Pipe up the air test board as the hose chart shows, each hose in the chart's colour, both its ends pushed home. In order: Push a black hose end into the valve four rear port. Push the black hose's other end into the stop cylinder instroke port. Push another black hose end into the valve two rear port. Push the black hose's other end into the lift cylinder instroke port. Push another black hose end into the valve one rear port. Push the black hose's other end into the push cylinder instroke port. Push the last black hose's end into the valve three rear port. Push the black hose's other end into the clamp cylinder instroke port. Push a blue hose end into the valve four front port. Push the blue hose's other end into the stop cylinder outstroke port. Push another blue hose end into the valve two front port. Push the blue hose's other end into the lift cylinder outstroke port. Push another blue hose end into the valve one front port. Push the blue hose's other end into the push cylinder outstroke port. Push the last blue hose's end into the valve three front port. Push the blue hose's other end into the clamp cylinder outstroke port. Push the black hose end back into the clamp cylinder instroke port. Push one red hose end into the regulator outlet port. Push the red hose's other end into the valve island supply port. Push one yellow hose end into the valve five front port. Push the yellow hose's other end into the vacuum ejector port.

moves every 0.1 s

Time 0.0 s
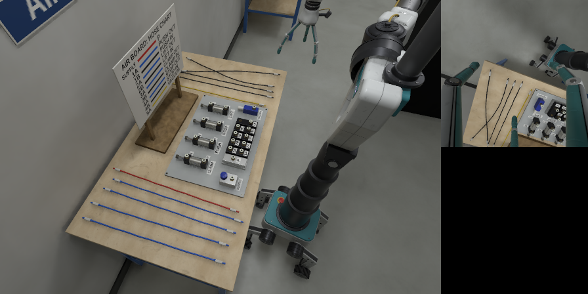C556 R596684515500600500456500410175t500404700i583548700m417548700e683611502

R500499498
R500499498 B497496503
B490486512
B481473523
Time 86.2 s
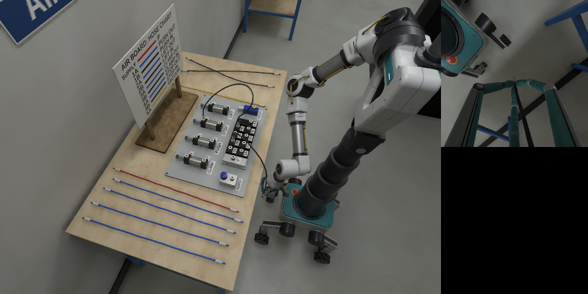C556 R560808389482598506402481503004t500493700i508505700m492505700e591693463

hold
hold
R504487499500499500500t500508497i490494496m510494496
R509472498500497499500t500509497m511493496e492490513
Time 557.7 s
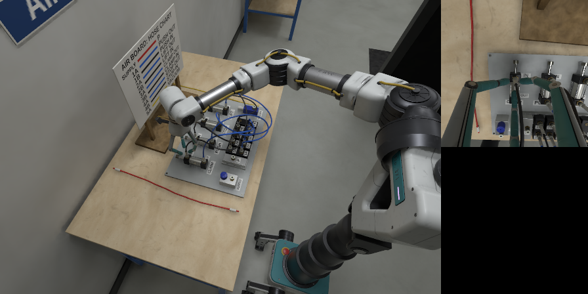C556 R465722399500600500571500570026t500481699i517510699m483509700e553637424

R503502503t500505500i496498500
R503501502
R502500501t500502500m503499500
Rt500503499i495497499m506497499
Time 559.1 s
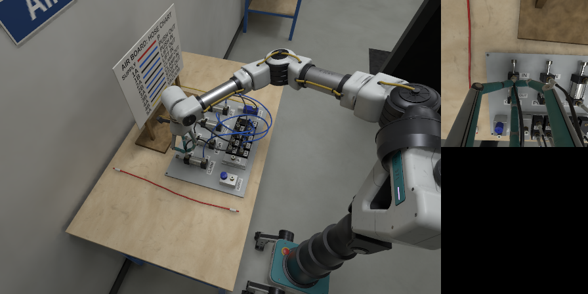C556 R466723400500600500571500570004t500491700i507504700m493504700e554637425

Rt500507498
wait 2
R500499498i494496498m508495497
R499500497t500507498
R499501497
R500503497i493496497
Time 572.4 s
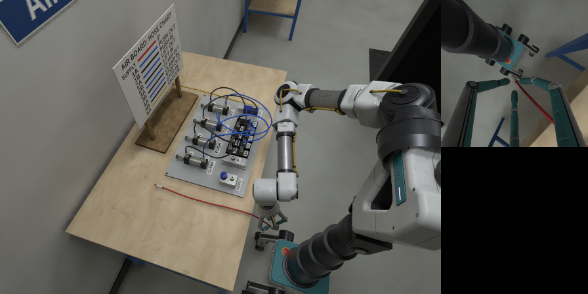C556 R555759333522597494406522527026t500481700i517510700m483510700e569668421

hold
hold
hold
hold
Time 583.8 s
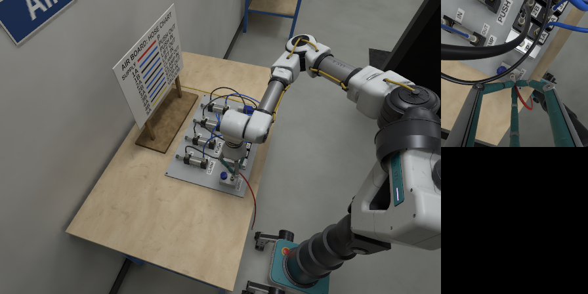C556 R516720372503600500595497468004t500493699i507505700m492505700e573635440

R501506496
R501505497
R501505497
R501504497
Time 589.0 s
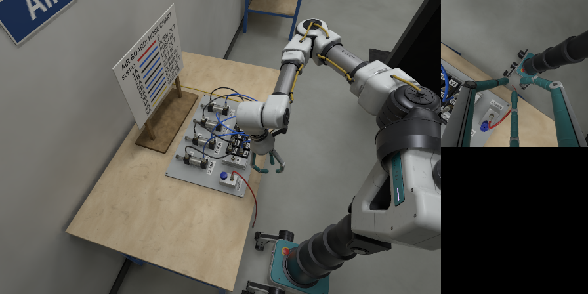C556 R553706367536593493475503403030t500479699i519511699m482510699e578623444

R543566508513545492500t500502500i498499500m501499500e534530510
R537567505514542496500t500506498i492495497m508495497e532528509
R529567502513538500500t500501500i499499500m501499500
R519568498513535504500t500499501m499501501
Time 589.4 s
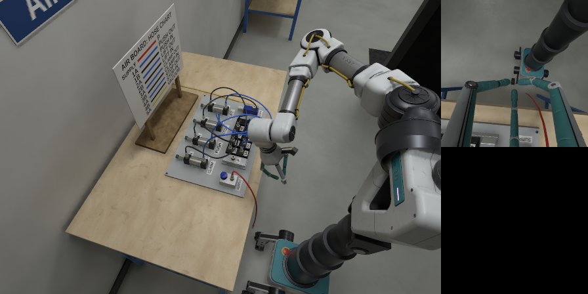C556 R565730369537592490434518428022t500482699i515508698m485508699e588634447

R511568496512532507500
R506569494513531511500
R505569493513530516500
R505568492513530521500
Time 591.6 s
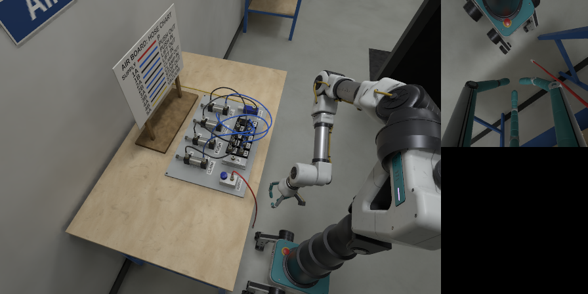C556 R566778366482598506402482495026t500480700i517509699m484510700e608668438

R496507494
R490515487500501500500
R483526479499502500500
R478534473499503500500e476528475
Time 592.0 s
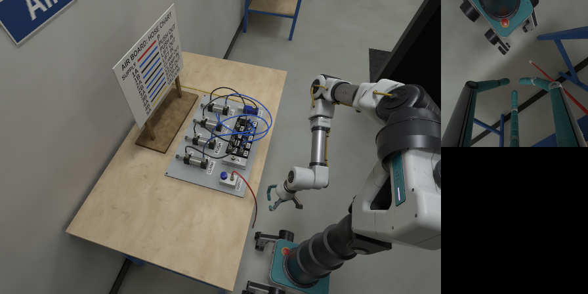C556 R563782363482598505402482496026t500480700i517509699m484510700e605672435

R475541469499504500500e473531469
R473544467500504500500e473532465
R474545469500504501500e477531464
R477543473499504501500e482527466
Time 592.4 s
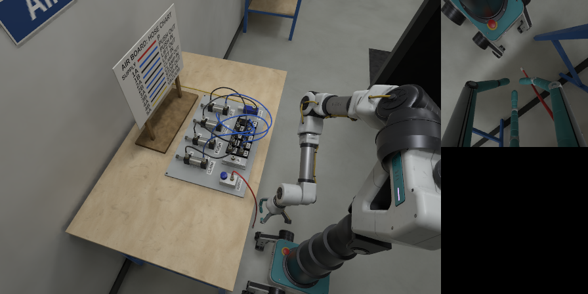C556 R554797353482598506402482500026t500480700i517509699m484510700e595684423

R483538481
R489531487
R494521493
R497512497
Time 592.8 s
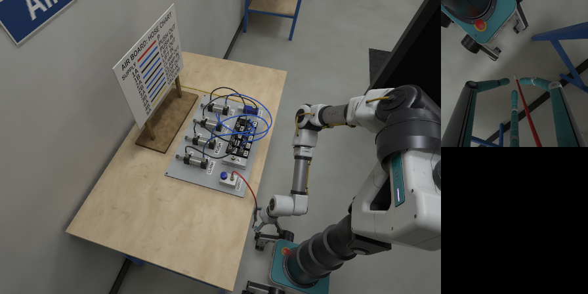C556 R549809348482598505402481503026t500480700i517509699m484510700e592690414

R499505499
hold
hold
hold
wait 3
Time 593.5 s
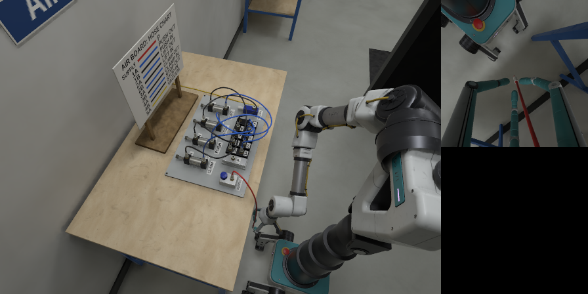C556 R548810347481598505402481503026t500480700i517509699m484510700e592691414

R498503500
R496507500
R493513501
R491516502
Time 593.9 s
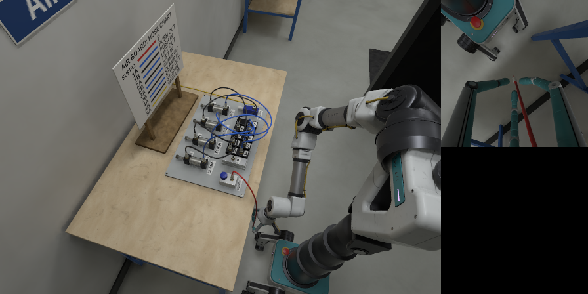C556 R547813348481598505402481503026t500480700i517509699m484510700e592691413

R491516502
R492514502t500503500i498499500m503498500
R495509502t500503499m503498499
R497505500t500505498i494497498m506497498
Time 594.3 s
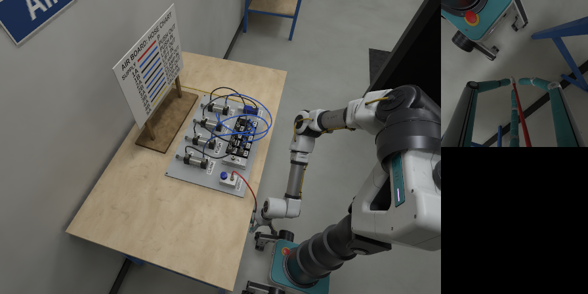C556 R544818349482598505402481503020t500483699i515508699m486508699e591693410

R499502499t500502500i497499500m501499500
Rt500503499i497498499m503498499e496499500
R500500500t500499501i501501501m499501501
Rt500501500i498499500m503499500
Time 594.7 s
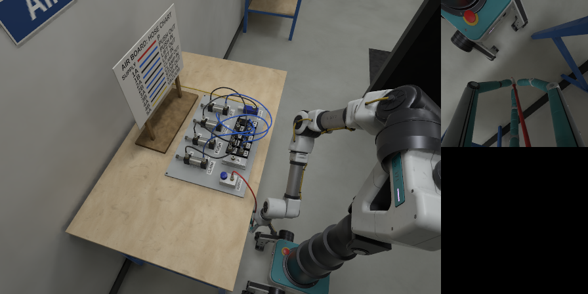C556 R544819349481598505402481503015t500485699i512507699m488507699e590693410

Rt500502499i497498499m503498499
Rt500503501i498499501m502498501
Rt500502501i498499501m502499501
Rt500502501i498499501m502499501
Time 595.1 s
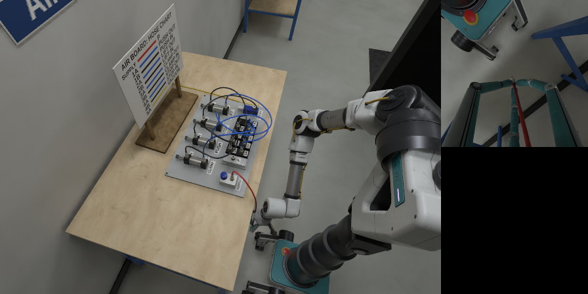C556 R544819349481598505402481503009t500488699i509505699m491505700e590693410

Rt500505500i496498500m504498500
Rt500505500i496498500m504497500
Rt500501500i499499500m501499500
Rt500505498i493496497m507496497
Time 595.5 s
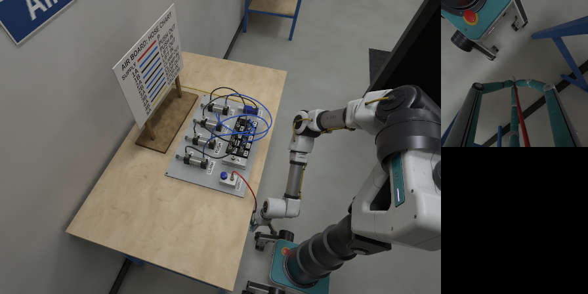C556 R544819349481598505402481503005t500491700i508505700m493504700e590693410

Rt500506498
Rm507496497
hold
hold
R505486498501499499500t500507497i490495496m510494496
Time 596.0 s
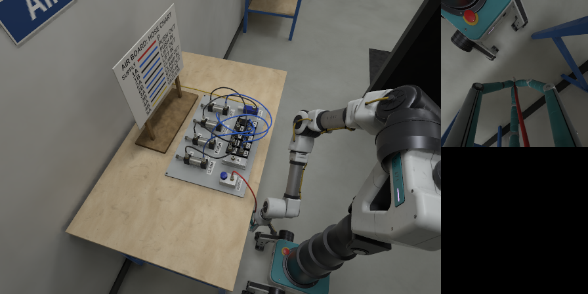C556 R544819349481598505402481503004t500492700i508504700m493504700e590693410

R511472497501498499500t500508497i490494496
R519454497501496499500m511494496
R525441497500495498500e507478530
R528431497500494497500e506473533
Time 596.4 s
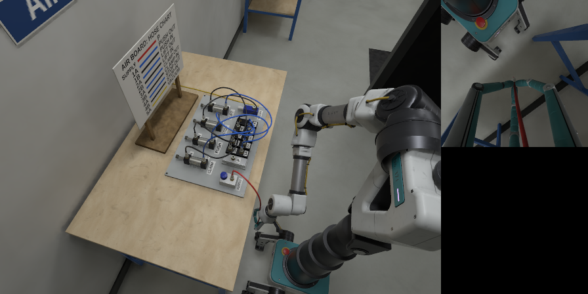C556 R549806348483598505402483499004t500492699i508504700m493504700e592689416

R528425498501493496500e505471533
R526423504501492493500e502467533
R522422511500492488500e496460534
R514423521499492481500e488450535
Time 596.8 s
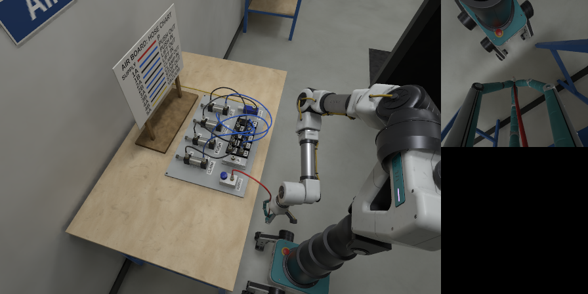C556 R558780349489599504401489490004t500492699i508504700m493504700e592678428

R509424528498492474500e482442534
R505424533495491471500e484436533
R504423534493491471500e490434532
R501423533490491475500e499436529
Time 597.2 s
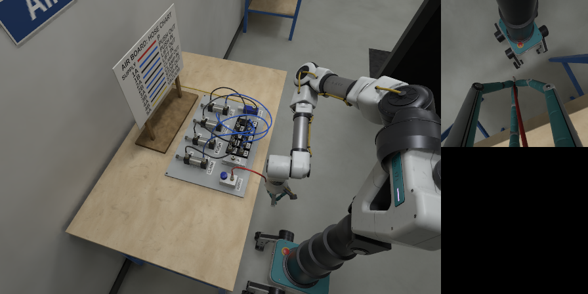C556 R563755360518598499404517480004t500492699i508504700m493504700e588658439

R497423531489490480500
R490423528489489486500
R483423524490488492500
R476423521492487497500
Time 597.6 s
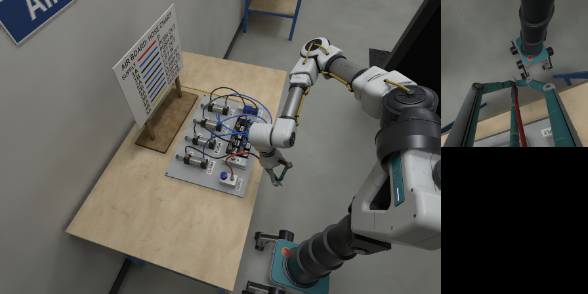C556 R561729370535593491411530465004t500492699i508504700m493504700e590639446

R472424519493486501500i489494496
R469426518494484506500
R467429517495480509500e503466505
R464435515496475513500e502468504
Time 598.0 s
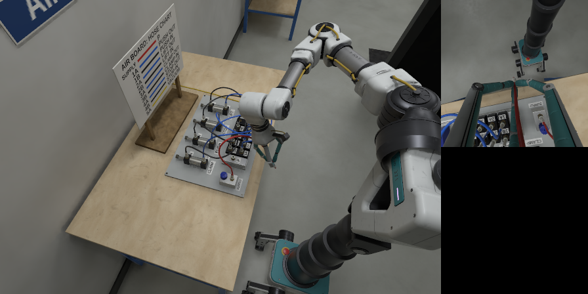C556 R551704377531594490418522447004t500492699i508504700m493504700e592627449

R461442514497470516500
R463451511498470516500
R468461509499473515500
R478473506500480511500
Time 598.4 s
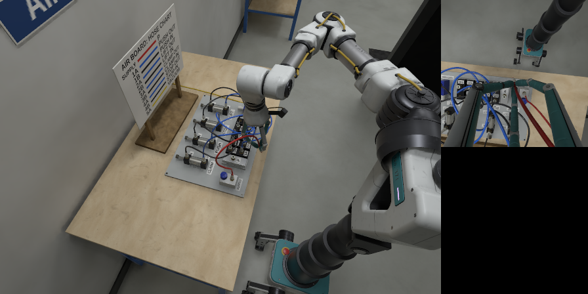C556 R539688382518598495435508424004t500492699i508504700m493504700e591619449

R487483503500488507500
R494491501500494503500
hold
hold
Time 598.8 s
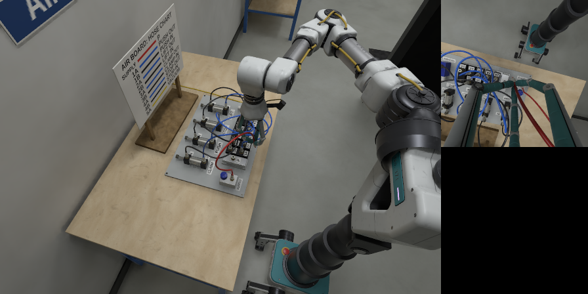C556 R533683383511599496447502415004t500492699i508504700m493504700e591618449

hold
hold
hold
hold
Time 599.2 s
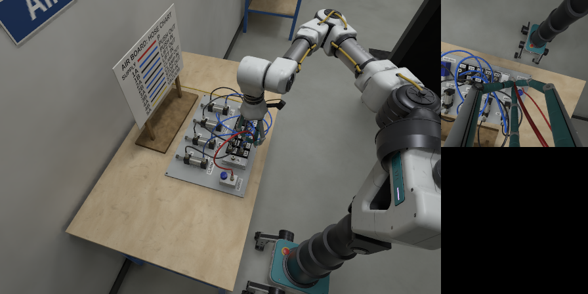C556 R533683383511599496447503415004t500492699i508504700m493504700e591618449

hold
hold
hold
R500507496500498500500
R499516493500497500500
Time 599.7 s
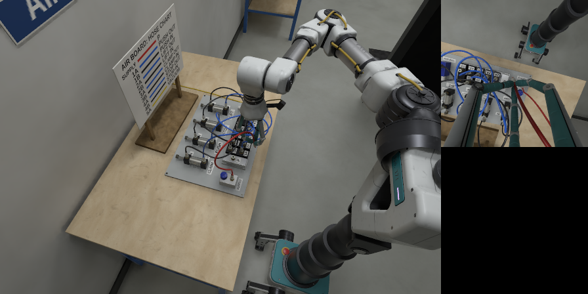C556 R533683383511599496447502415004t500492699i508505700m493504700e590618449

R499529490500495500500
R498537488500493501500
R498543488500492502500
R497544490500491503500e499521498
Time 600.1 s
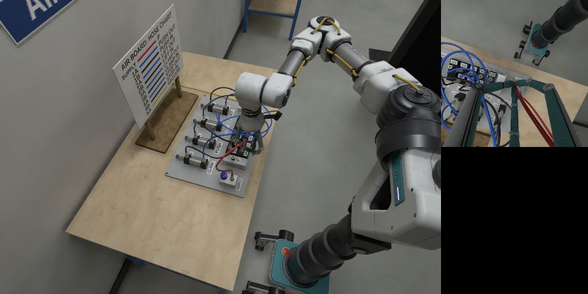C556 R532695380511599497454502411004t500492699i508504700m493504700e588624448

R496543494500491504500e502518499
R495539499501492505500
R493532505501493506500
R489525510501493507500
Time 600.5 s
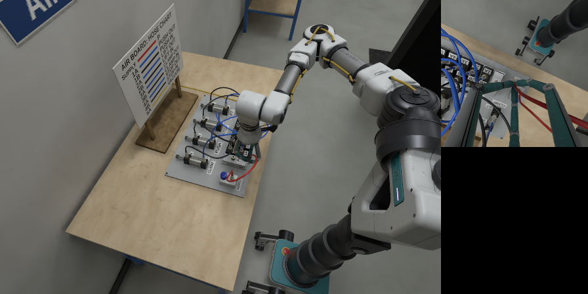C556 R530709380506600498463501407004t500492699i508504700m493504700e588630447

R485517515501493506500
R482512517501493505500
R480507519501494503500
R480505521501495502500
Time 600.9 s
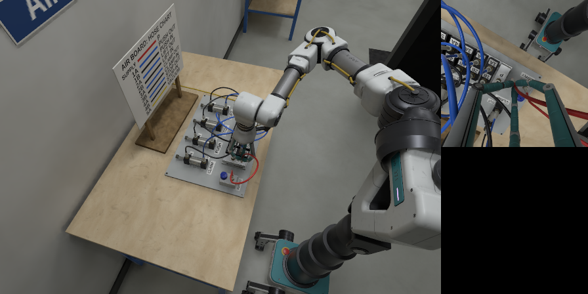C556 R524715386501600499470500405004t500492699i508504700m493504700e590632448

R481503522501496501500
R484502522
R487501520
R491500516
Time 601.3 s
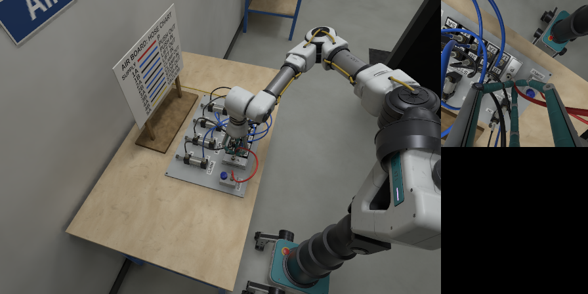C556 R518716394500600500474500403004t500492699i508505700m493504700e590632448

R494499511
R497499506
Rt500506498i490495496m509495496
Rt500505498i492495497m508495497
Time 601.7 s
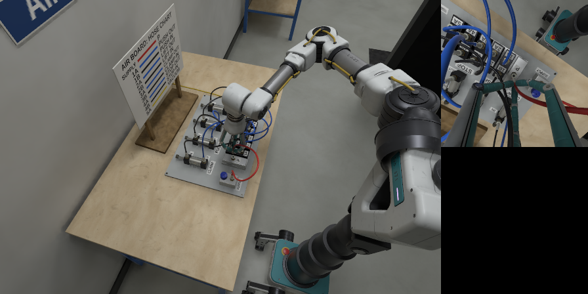C556 R516716397500600500474500403004t500492699i508505700m493504700e591631448

hold
hold
hold
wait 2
R504505497
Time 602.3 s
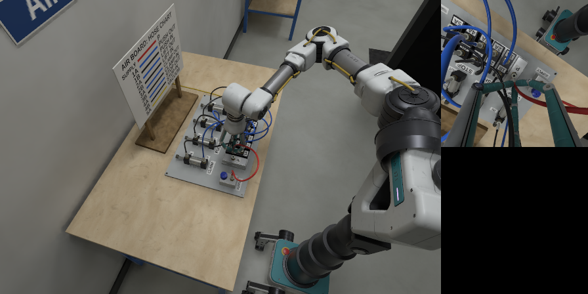C556 R516716397500600500474500404004t500492699i508505700m493504700e591631448

R506511496
R505514496
R502511497
R499508498
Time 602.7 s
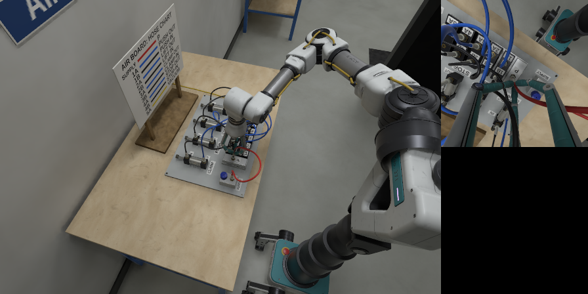C556 R517720396500600501474500404004t500492699i508505700m494504700e591633448

R499506499t500507498i490495496m509495496
R499505499i490494496m510494496
R499505499i489494496
R499504499
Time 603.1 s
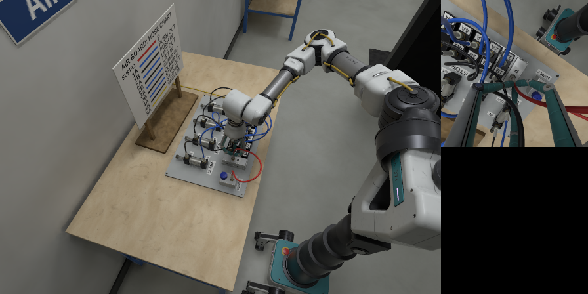C556 R517722396500600501474500403004t500492699i508505700m494504700e590634447

R500504499
R501504501t500507498
R502504503
R503504506
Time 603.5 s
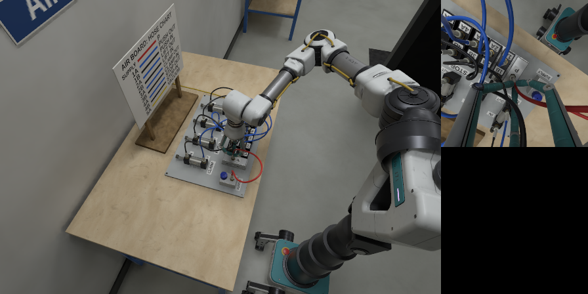C556 R516723396499600501474500403004t500493699i508505700m494505700e590634447

R503504506
R503505505
R502506502
hold
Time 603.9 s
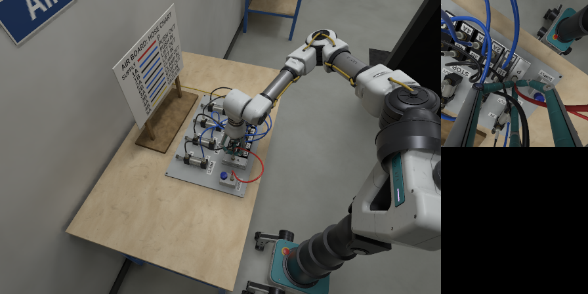C556 R517723398499600501474500403004t500493699i508505700m494505700e592634448

hold
hold
R501506500t500513495i481489492m518489492
R501509500t500522490i471482484m529482484
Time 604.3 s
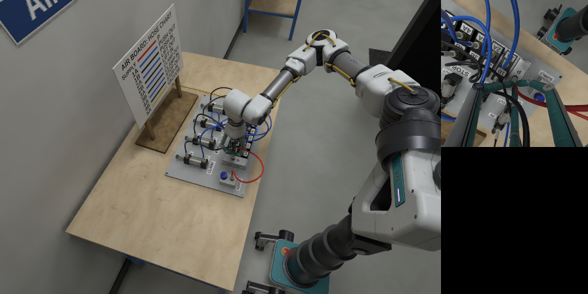C556 R517723398499600501474500403003t500493699i508505700m494505700e592634448

R502512500t500527488i465479480m534479480e501501500
R502514500m534479480
R502516501t500526488
R502516501
